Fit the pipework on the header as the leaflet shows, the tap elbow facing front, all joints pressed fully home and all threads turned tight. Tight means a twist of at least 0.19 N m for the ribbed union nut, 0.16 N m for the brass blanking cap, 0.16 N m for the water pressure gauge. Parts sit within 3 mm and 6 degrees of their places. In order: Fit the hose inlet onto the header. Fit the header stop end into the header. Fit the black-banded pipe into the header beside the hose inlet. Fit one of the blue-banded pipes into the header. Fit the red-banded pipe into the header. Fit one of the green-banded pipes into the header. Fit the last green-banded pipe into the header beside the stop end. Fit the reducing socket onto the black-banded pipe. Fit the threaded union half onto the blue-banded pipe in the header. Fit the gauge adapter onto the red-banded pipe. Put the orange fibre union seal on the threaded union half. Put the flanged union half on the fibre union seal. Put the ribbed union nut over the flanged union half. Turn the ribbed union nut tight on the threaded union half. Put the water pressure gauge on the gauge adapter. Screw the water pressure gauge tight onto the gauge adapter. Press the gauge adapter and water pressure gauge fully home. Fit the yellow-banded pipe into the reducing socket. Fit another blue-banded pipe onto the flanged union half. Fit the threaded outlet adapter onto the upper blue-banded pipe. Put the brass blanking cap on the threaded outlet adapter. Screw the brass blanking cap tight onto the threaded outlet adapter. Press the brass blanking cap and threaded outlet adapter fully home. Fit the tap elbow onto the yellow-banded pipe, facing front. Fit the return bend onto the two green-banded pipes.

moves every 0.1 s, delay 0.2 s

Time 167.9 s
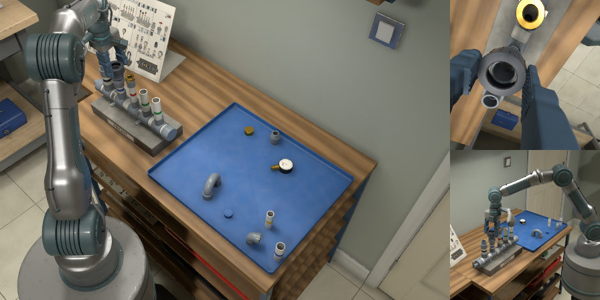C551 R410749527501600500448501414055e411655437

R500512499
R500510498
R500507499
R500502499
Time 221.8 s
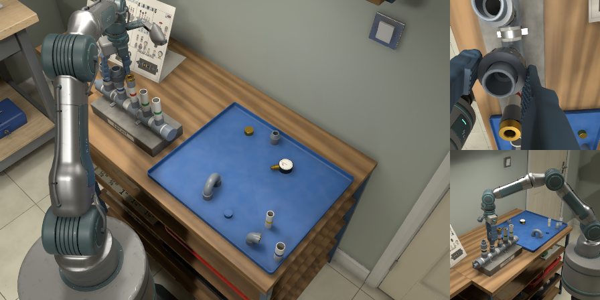C551 R419755536500600500593500536054e415661444

hold
R500498498500503500500
hold
hold
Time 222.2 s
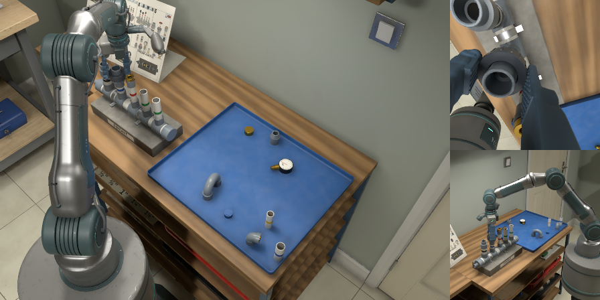C551 R420755534500600499599500517054e415661444

hold
R500498499500500500509
R501496499500500500511
R502488499
R503479499
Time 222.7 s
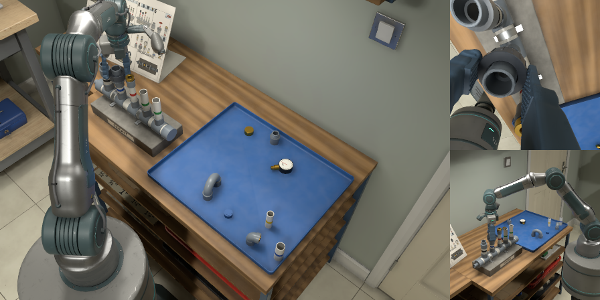C551 R420754534500600499599500516065e415661444

R502475499
R501478499500498500500
R499487501500492500500
R499495503500484500500
